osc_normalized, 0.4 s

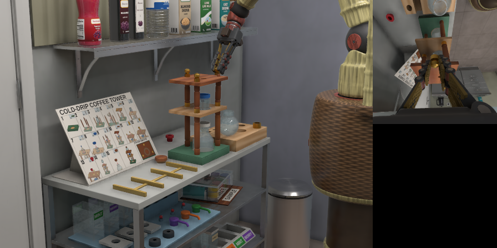R 628 -109 343, 10 56 -82, -99 16 -1, 19. Base. Camera -282 1963 657, 44 -87 -24, -89 -45 0

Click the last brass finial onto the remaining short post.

[-0.165, 0.309, 0.113, 0.003, -0.004, 0.043, 0.84, 0.000, 0.000, 0.000]
